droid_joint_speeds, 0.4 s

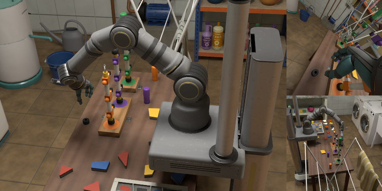R joints 2 45 -5 90 -41 56 128, 504 -157 128, 7 -2 -100, -27 -96 0, 42, tips 13 12 104, 21 67 105, 5 67 106. Torso joints 588. Base. Camera -20 1079 1069, 18 -79 -58, -98 -19 -4

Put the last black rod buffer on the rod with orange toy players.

[0.00, 0.60, 0.01, -0.58, 0.36, 0.32, 0.37, 0.47, 0.000, 0.000, 0.000, 0.000, 0.000, 0.000, 0.000, 0.000, 0.000, 0.000, 0.000, 0.000, 0.000]
